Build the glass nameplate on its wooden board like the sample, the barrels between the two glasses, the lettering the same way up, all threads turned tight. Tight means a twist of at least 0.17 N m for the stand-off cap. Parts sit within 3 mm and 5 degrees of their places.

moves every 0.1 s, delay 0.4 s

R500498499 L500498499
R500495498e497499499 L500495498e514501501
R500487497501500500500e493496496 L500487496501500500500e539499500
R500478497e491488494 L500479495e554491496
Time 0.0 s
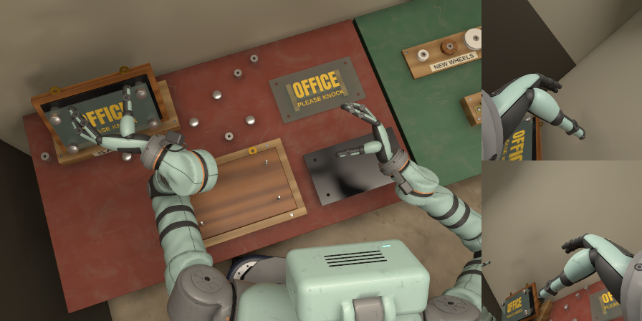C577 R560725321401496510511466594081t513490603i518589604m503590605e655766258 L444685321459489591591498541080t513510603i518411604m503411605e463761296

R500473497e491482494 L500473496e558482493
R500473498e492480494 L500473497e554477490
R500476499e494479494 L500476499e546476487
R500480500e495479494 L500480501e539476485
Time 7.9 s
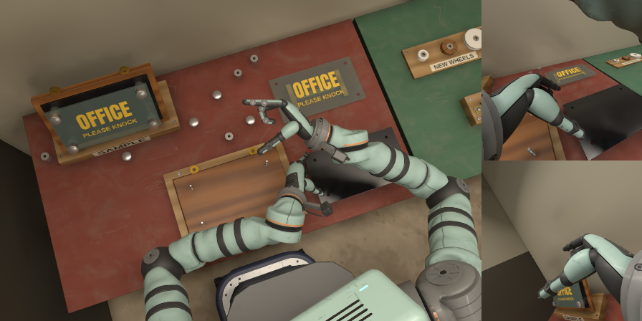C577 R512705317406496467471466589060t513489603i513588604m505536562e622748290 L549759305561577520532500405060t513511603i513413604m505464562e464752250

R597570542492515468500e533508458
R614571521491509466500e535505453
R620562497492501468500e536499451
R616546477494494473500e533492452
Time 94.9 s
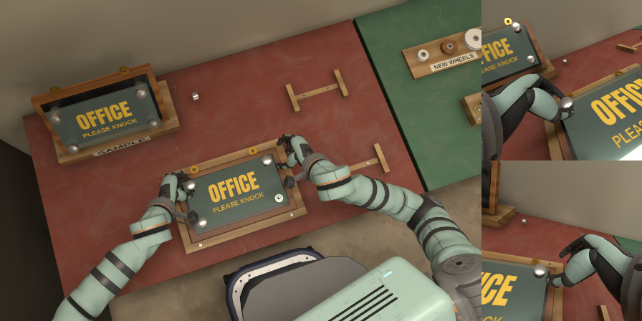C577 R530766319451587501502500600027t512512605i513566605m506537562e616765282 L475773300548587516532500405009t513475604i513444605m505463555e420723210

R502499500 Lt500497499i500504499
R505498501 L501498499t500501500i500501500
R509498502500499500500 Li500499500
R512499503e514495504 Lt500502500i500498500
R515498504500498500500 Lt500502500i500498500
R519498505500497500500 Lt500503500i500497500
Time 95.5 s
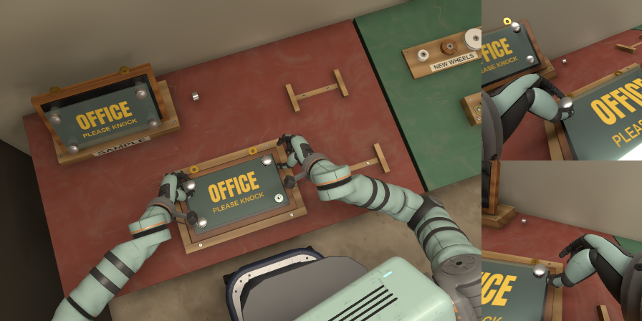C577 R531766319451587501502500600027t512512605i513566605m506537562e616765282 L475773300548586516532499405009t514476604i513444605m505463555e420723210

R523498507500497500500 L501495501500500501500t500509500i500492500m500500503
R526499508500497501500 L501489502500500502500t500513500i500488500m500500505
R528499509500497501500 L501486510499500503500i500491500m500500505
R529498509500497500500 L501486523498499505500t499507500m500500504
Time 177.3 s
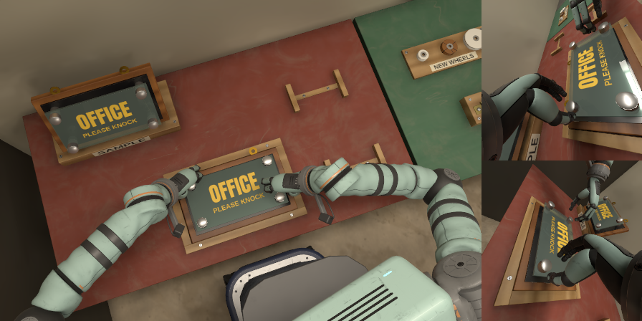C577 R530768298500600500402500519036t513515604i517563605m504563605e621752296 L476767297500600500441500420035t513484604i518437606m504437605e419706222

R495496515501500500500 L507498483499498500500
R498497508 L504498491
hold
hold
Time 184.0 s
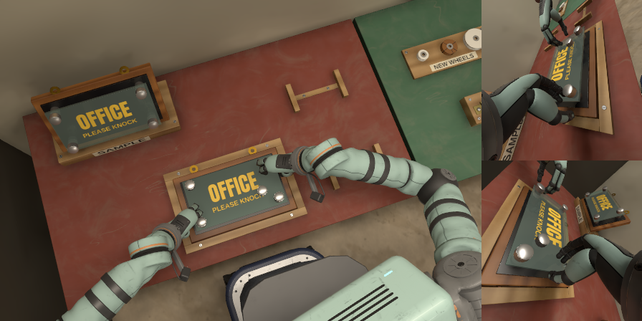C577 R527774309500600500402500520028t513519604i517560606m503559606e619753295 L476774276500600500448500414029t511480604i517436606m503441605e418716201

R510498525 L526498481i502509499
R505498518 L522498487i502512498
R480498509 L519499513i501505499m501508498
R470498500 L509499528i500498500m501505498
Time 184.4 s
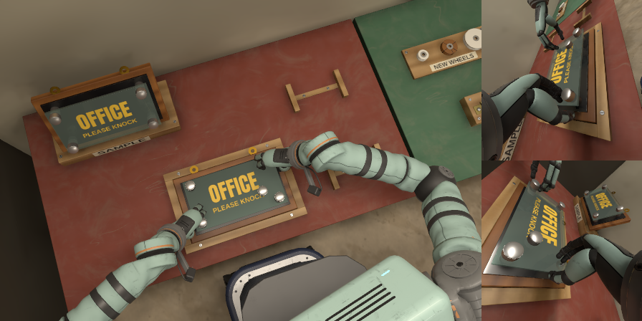C577 R526774314500600500402500519029t513519604i517560606m503561606e618752297 L480774276500600500449500414031t512481604i515434606m503441605e419719201

R485499491 L492499518i500495501m500501500
R498499484e499507494 L485499507
R495498481 L487498511
R500499482 L485498507
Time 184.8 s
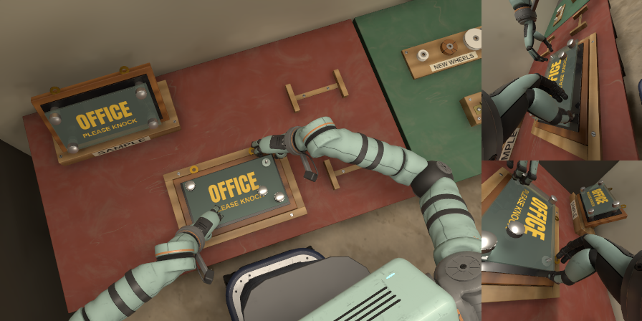C577 R522773320500600500402500519028t513519604i517560606m503560606e614750300 L489773277500600500448500415026t512481604i518445604m503440605e421726206

R521500483 L476499488t492492500
R528500491 L483500477t491489499
R515498508 L507498483t498496500
R506498521 L523498487t500499500
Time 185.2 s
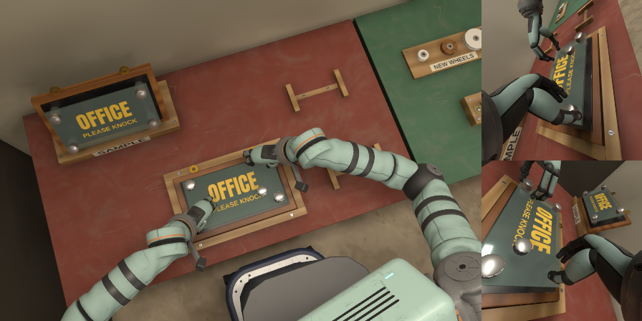C577 R519773313500600500402500519028t513519604i517560606m503560606e610751298 L484773282500600500448500414037t520490605i518441605m503440605e421725209

R510498525 L523499481t502501500i501507499
R503498519 L520499488i500507499
R480498510 L519498514i500502500m501508498
R470498500e469502504 L510498527m501505499
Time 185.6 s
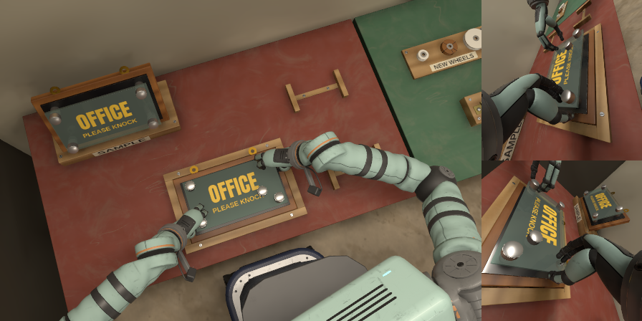C577 R526774314500600500402500519030t513519604i517560606m503562606e618752297 L481774276500600500448500414030t511480605i517434606m503440605e419719202

R486499490 L493499517i500499500m500501500
R498499483 L485499508
R495498481 L487498511
R499498482 L484498507
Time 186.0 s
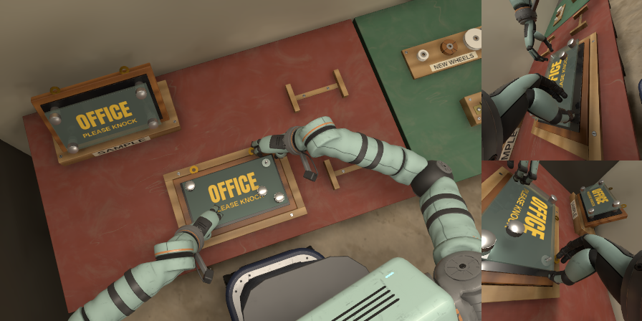C577 R522774321500600500402500519028t513519604i518560606m503560606e615749300 L489773277500600500448500415027t512481605i518441605m503440605e421726206

R520499484 L476499489t491494499
R528500492 L483500478t490490499
R515499508 L507498483t497496499
R506498520 L522498486t499499500
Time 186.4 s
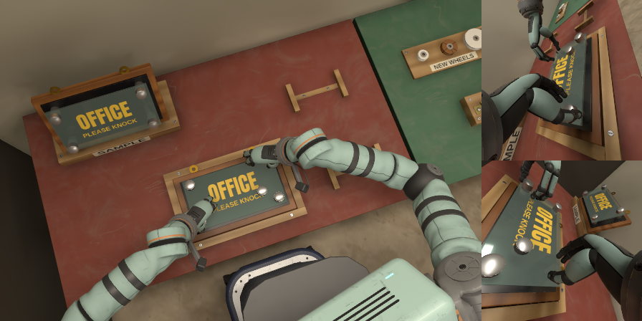C577 R519773313500600500402500519028t513519604i517560606m503560606e610751299 L484773281500600500448500414036t522489605i518441605m503441605e421725209

R510498524 L523499480t502501500i501506500
R504498519 L520499488i500507499
R480498511e476499505 L518499514i500503500m501508498
R470498500 L510498528i500501500m501506498
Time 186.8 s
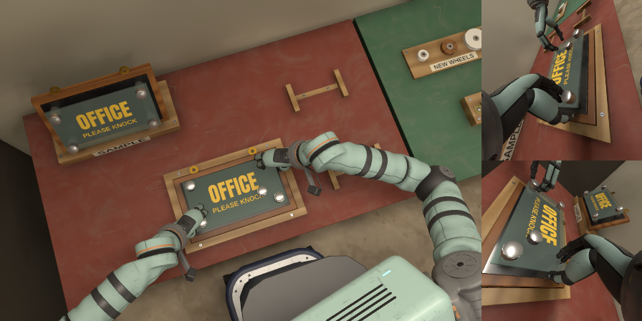C577 R526774314500600500402500519029t513519604i517560606m503562606e618752297 L481774276500600500448500414030t511480604i517435606m503440605e419719202

R486499490 L494499517i500499500m500501499
R498499483 L485499507
R494498481 L486498511t495499500m500499501
R499499482 L484498507t492498500e498495496
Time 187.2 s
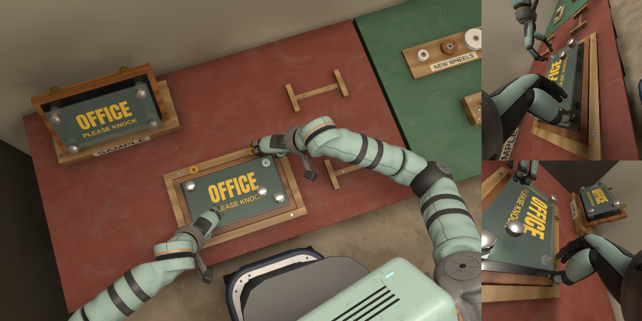C577 R522773321500600500402500519028t513519604i518560606m503560606e614750299 L489774277500600500448500415027t513481604i518442605m503440605e421726206

R520500484 L476499488
R529500492 L483499477t491490499
R515498508 L507498483t497496500
R505498520 L523498487t500499500
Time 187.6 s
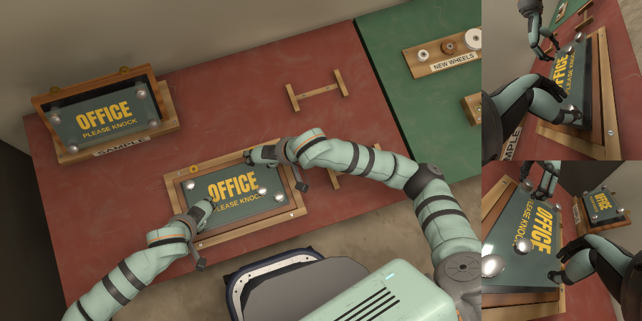C577 R519773313500600500402500519028t513519604i517560606m503560606e610751299 L484773282500600500448500414036t521490605i518441605m503440605e421725209

R510498525 L523499481t502501500i501507500
R504498519 L520499488i501507499
R480498510e476500505 L519498514m501509498
R470498500 L510498527i500499500
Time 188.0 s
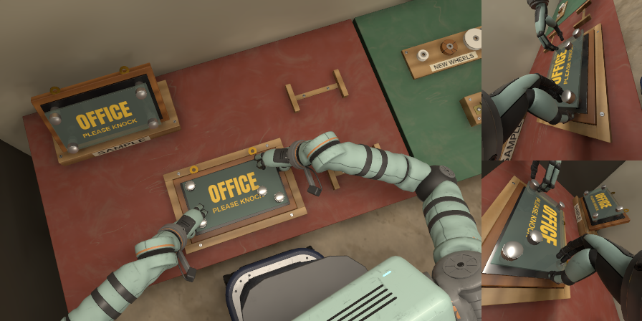C577 R526774314500600500402500519029t513519604i517560606m503561606e618752297 L481774276500600500448500414030t511480604i517434606m503440606e419720201

R486499490 L493499517m500501499
R498499483 L485499508m500499500
R495498481 L487498511
R491498486 L490498514
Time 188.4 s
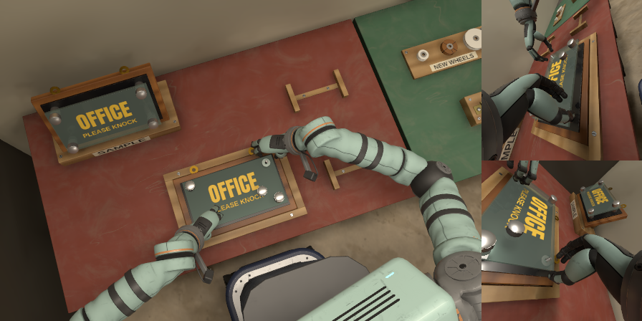C577 R522774320500600500402500519028t513519604i518560606m503560606e614750299 L489773277500600500448500415027t512481604i518442605m503440605e421727206

R493499495 L493499511t489492499
Lt489485499
Lt493483498
Lt498488498
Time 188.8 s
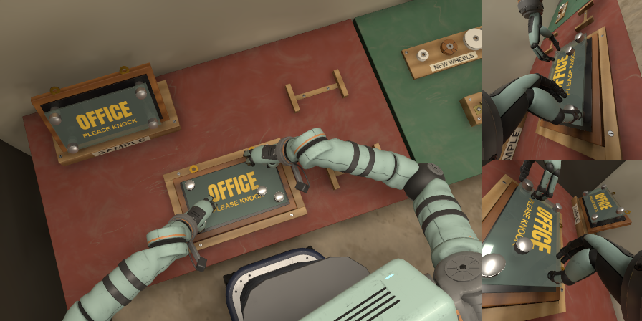C577 R519773314500600500402500519028t513519604i517560606m503560606e611751299 L484773282500600500448500414038t522491605i518440605m503440605e421726209

hold
Lt503501500
R501499498 L501499497t504504501
Lt505505502
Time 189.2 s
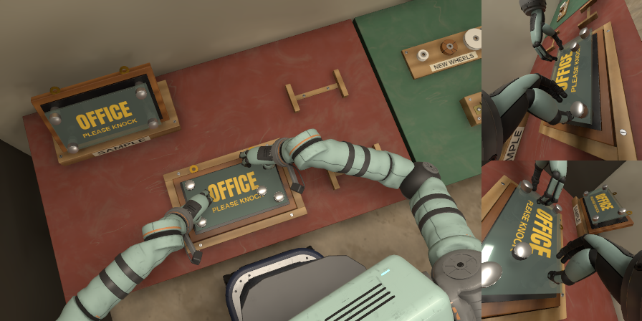C577 R517774314500600500402500520028t513519604i517560606m503560606e609751299 L483774285500600500448500415026t509479604i518440605m503440605e421726210

R502498499 Lt505506502
L502498497t506507502
L502498497t507507501
hold
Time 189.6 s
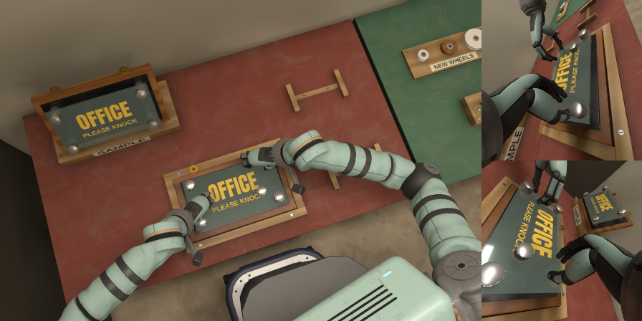C577 R517774313500600500402500519028t513519604i517560606m503560606e609751299 L483774284500600500448500415022t509475603i518440605m503440605e421726210

R515499493 L493498487t508505501
R533499486 L481498471t507503500
R528498495 L492498473t504501500
R509498513 L514498486t498498500
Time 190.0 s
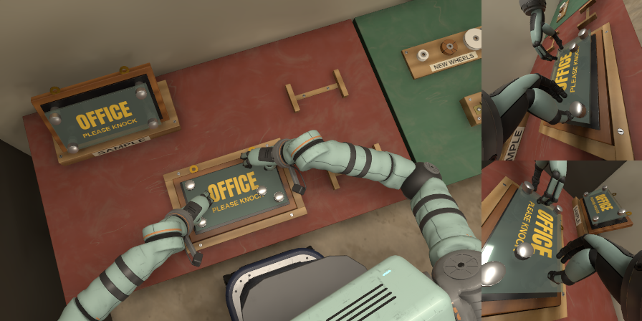C577 R517773313500600500402500519028t513519604i517560606m503560606e610751299 L483774284500600500448500415028t510481604i518440605m503440605e421726210

R504499524 L524500487t496497500i501508499
R511499527e505496503 L522500481i501512499e509527491
R500500528m497505501 L519499497i501510499m502510499e515541499
R502501503500500500500 L500499505i500502500m501514498e500500501
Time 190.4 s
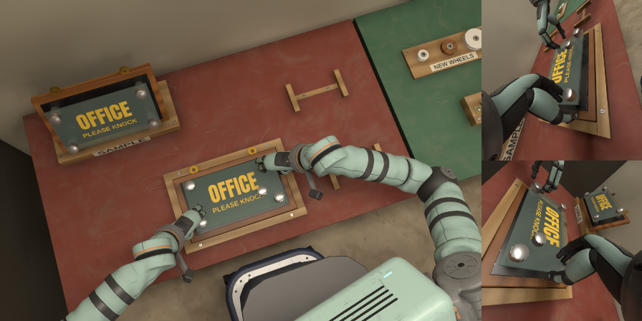C577 R527773311500600500402500520028t513519604i517560606m503559605e619752297 L479773275500600501448501414036t517484605i516431606m503440605e419719200

R505502502m494505501 L493502506499500500500i500498500e493483497
R502501507m495502500 Lm500501499
hold
Rm494503501 Lm499495501
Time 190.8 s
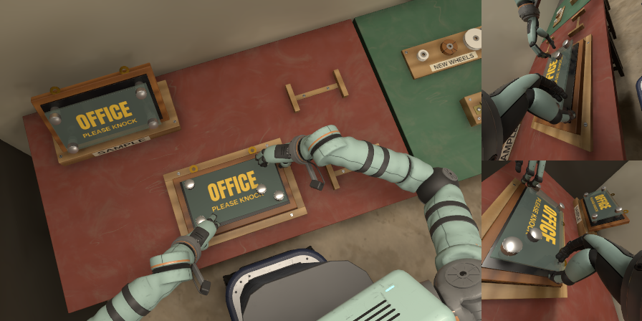C577 R526773314499600499401500516026t513519604i518558605m508557605e618750298 L487773270501600501448501415027t513481605i518443605m504440605e423731200

Lm499496501
R502500507m494502501 L500499503m498497501
R502499506m494503501 L502497503m498497501
R501495504 L502494502m498497501
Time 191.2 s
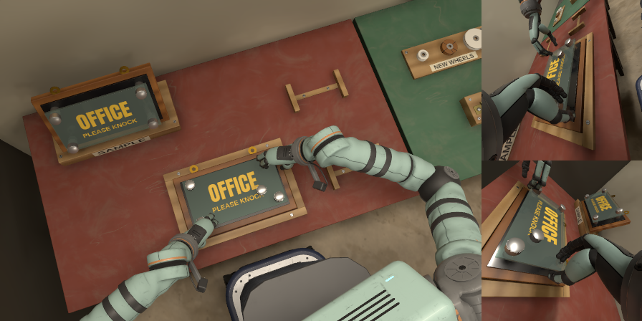C577 R527773313499600497401499515028t513519604i518559606m506560605e619751298 L486773271500600501448501415027t513481605i518441605m505443604e421726200

R501491504m494502501 L501490502m498497501
R501485504502504500500 L498486508m499498501
R501481500503505499500m499500500 L495484514
R500481497502504499500m503499499 L494487514m501501500
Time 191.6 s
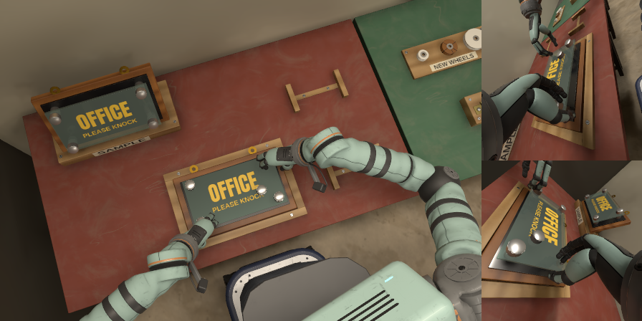C577 R527773312499600497401499515028t513519604i517559606m504560605e619751297 L486773271500600500448501415028t513481605i518440605m503441605e421726200

R500482497501502499500 L496494512
R501488497m503499500 L498498508m501502499
R501495499 L500498503
hold
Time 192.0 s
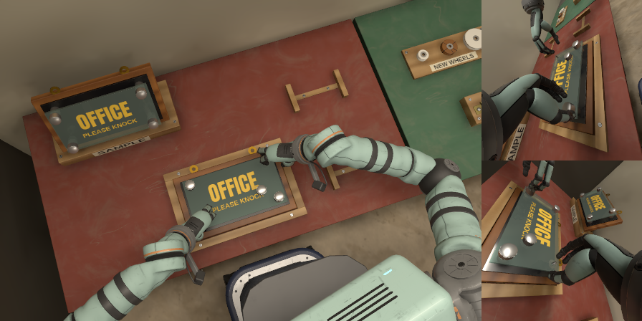C577 R527767314500600500402500520029t513519604i517559606m499561606e619748300 L484767276500600500448500415029t513481605i518440605m502438606e420723203

hold
hold
hold
L500499499
